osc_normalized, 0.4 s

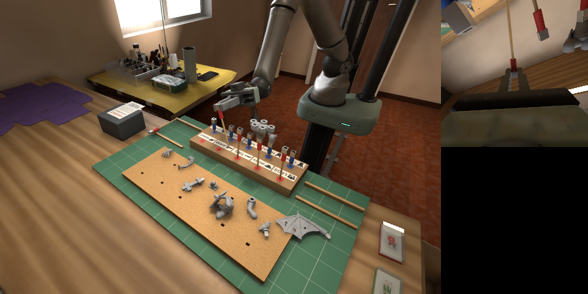R 644 -181 188, 99 -7 9, 4 94 34, 14. Base. Camera 1122 138 491, -66 -44 -61, -56 83 0

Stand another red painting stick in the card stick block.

[-0.001, 0.000, -0.010, -0.213, 0.053, -0.014, 1.00, 0.000, 0.000, 0.000]
